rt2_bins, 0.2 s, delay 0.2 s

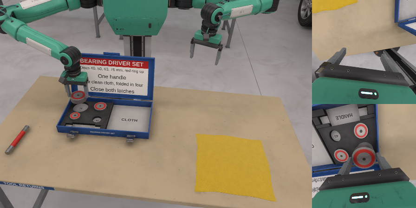R 442 -277 101, 1 -1 -100, -9 -100 1, 75. L 403 317 285, 1 0 -100, -49 -87 0, 110. Base. Camera 1423 41 876, -76 5 -65, 3 100 3

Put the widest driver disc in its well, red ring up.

0 128 128 119 128 128 128 114 128 128 128 128 128 128 0 128 128 128
